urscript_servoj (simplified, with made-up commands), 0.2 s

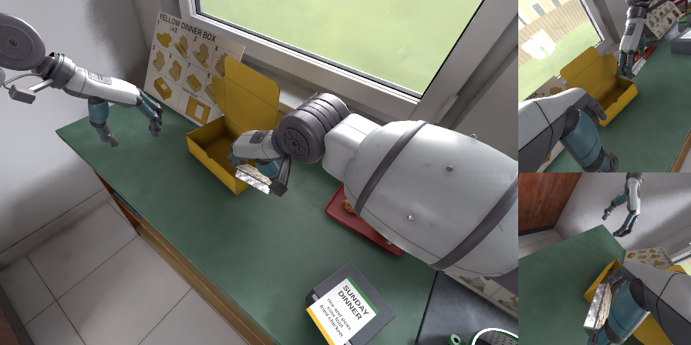R joints 119 26 -92 84 82 -48 -13, 862 58 895, 22 -10 -97, 36 93 -1, 98, tips 22 -1 154, 30 119 154, 6 116 155. L joints 93 52 -45 80 86 -73 -29, 856 372 940, 2 -1 -100, -69 73 -2, 74, tips 21 -11 153, 30 -105 155, 5 -105 154. Torso joints 369. Base. Camera 487 -17 1347, 64 12 -76, 26 -97 6
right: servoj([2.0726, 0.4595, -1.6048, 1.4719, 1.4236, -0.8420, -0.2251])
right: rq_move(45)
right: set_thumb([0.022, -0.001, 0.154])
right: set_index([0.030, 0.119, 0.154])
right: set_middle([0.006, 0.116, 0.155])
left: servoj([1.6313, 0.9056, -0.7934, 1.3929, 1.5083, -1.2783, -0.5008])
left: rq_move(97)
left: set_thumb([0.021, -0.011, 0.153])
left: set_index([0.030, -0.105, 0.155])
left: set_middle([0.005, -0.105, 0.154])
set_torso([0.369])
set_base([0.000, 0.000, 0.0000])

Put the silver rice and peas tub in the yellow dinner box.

right: servoj([2.0899, 0.4663, -1.5935, 1.4858, 1.4309, -0.8657, -0.2185])
right: rq_move(76)
right: set_thumb([0.022, 0.013, 0.155])
right: set_index([0.029, 0.109, 0.156])
left: servoj([1.6291, 0.8449, -0.8043, 1.3635, 1.4302, -1.2034, -0.4144])
left: rq_move(134)
left: set_thumb([0.021, -0.021, 0.153])
left: set_index([0.030, -0.095, 0.155])
left: set_middle([0.005, -0.095, 0.154])
set_base([0.000, 0.000, -0.0001])
